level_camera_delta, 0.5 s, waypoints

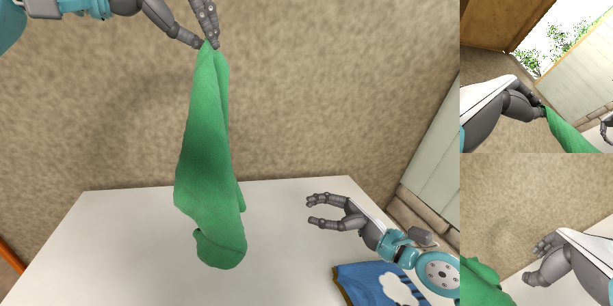R 195 369 345, -96 14 25, 25 0 97, 44, tips 15 17 124, 21 77 126, 4 76 125. L -32 22 359, 64 74 21, -70 67 -23, 0, tips 15 -40 125, 22 -51 126, 8 -51 125. Base. Head -6 32. Camera 1490, 0 52 85, 100 0 0

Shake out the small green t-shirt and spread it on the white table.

R484502498501499504500t500500500 L500500500t505463480i497525486m497512493 B500500500
